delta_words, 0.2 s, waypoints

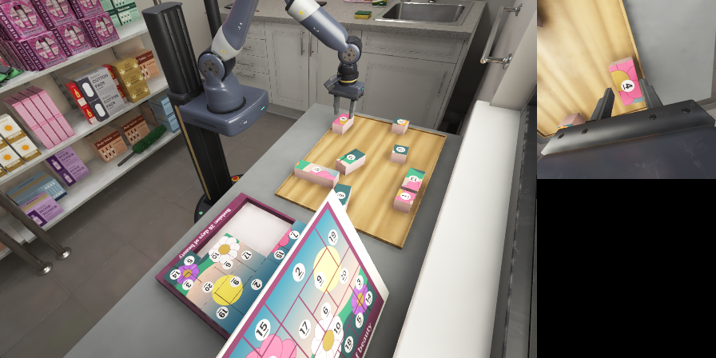R 219 579 920, -1 100 -1, -78 0 62, 48. Base. Camera 653, -7 69 72, 99 10 0

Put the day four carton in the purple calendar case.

R right 1 down 1 away 4 tipaway 0 B500500500
